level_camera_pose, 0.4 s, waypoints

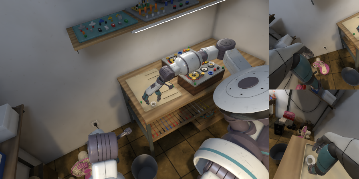R 2 887 774, 0 100 0, -99 0 -12, 57, tips 21 19 153, 33 96 155, 9 96 154. L -232 651 308, 0 100 0, 69 0 -72, 119, tips 21 14 152, 30 -130 154, 6 -130 154. Base. Camera 944, -11 69 72, 99 16 0
R500722443500600500401500488057t500500500i500500500m500500500 L442663327500600500569500428119t500500500i500500500m500500500 B500500500

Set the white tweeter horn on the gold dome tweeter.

R500730444500600500401500488057
